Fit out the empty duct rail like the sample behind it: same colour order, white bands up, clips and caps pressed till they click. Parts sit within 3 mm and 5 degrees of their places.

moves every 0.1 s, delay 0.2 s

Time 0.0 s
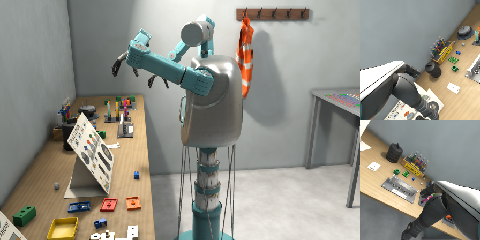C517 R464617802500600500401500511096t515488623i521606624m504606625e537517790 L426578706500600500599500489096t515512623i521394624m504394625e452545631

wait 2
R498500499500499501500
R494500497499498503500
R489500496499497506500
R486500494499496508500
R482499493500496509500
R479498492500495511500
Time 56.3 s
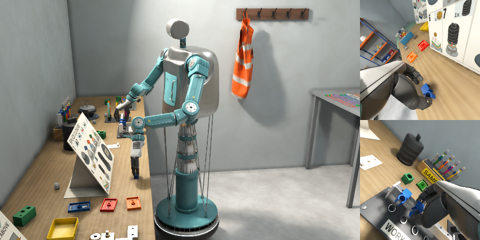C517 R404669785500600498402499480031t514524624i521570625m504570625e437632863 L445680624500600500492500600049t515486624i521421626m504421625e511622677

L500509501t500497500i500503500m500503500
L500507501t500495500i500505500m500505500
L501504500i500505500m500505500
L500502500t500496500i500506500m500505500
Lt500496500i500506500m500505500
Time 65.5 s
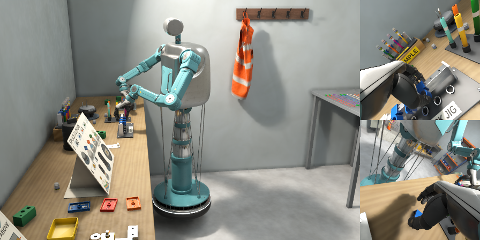C517 R400678891500600500556500417049t515514624i521579625m504579625e427607959 L401669798498600501600502509031t515481624i525435624m505435623e487631759

L503504502
L503501502
L502498502
L502498502
hold
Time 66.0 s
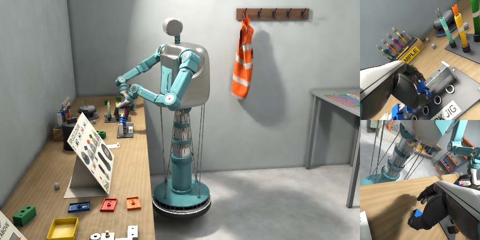C517 R400679891500600500556500417049t515514624i521579625m504579625e427607960 L402669798500600501600500509031t516480624i526434625m505434624e487631759

hold
R491496495500497500500 Lt501476494i496514495m500507497
R484492491500494500500 L502500502t500501500i500501500m500501500
R487497493 Li501500500m500499500
R496504498 Lt500501500i502499500m500499500
R500506500 L501498502t500501500i501499500m500499500
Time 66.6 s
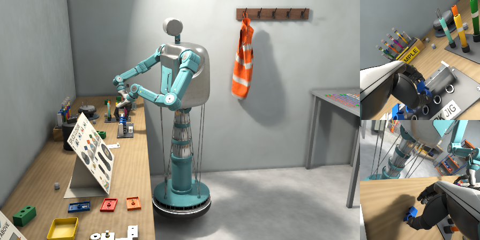C517 R395676889500600500560499420049t515514624i521579625m504579625e424608956 L402669798499600501600501509035t516481624i525431626m505432625e487631759

L501495501t500502500i500499500m500498500
R500502500 L501485500500501500500t500507500i499492500m500492500
L503473495500502500500t500493500i494505499m499502500
L510465482500507500500t502474495i494518496m499510498e503483475
L517462469500512499500t504458487i496530491m499517495e513476462
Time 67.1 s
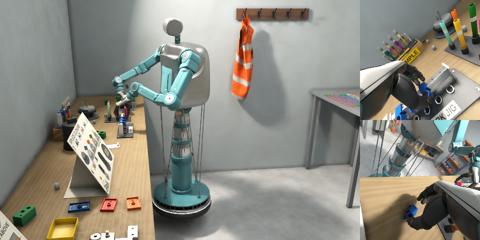C517 R395678889500600500560500420049t515514624i521579625m504579625e424610955 L403664798499600501600501507045t515485624i526426626m505426625e487630758

L523462458500515499500t500502501i500498501m499501500e523471457
L526466453500518500500t498514504m500495502
L528472451500519500500
L527478451500519499500
L522489460500515500500
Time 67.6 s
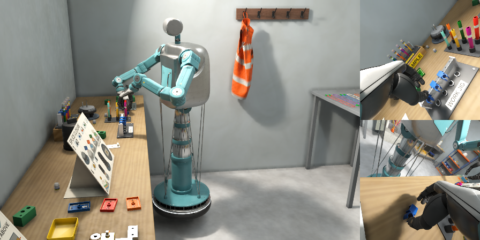C517 R395679889500600500560499420049t515514624i521579625m504579625e424610955 L413645779499600500598501482023t516472623i521434625m504433625e496618740

L515499472500511500500
L508503485
hold
hold
hold
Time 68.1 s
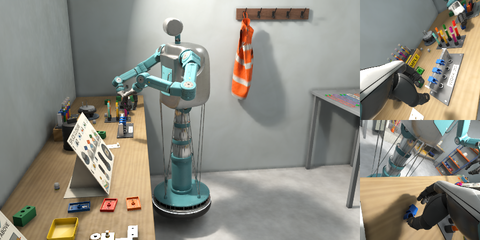C517 R395679889500600500560500420049t515514624i521579625m504579625e424610955 L422642763500600500593500462029t515475624i521432626m504432625e511606729

L500501500
hold
L500502500
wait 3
R500505500
R500511500
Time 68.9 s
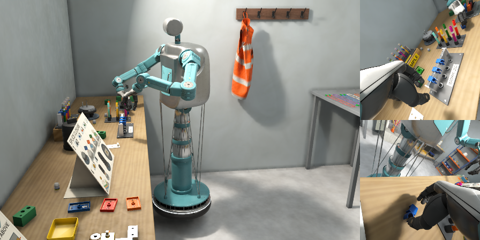C517 R395679889500600500560500420049t515514624i521579625m504579625e424610955 L422642763500600500593500462029t515475624i521432626m504432625e511606729

R500514500
R500513500t500503500i500497500m500497500
R500509500t500505500i500495500m500495500
R500505500i500495500m500495500
R500502500t500504500i500495500m500495500
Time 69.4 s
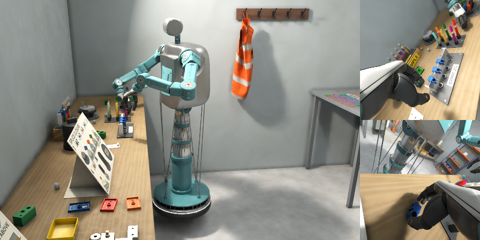C517 R395684889500600500560499420048t515515624i521578625m504579625e424612953 L422642763500600500593500462029t515475624i521432626m504432625e511606729

Rt500504500i500495500m500495500
Ri500495500m500495500
Rt500499500i501500500m500495500
Rt500503500i500498500m500500499
Rt500508499i500496499m500500499
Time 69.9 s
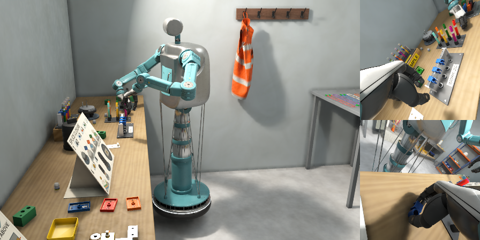C517 R395685889500600500560500420037t515518624i521571626m504570626e424613952 L422642763500600500593500462029t515475624i521432626m504432625e511606729

R500498500t501512498i500493498m500499499
R500487500
R500472500i500493498m500496499
R500455500
R500443497500502500500
R501440487500510500500e496475512
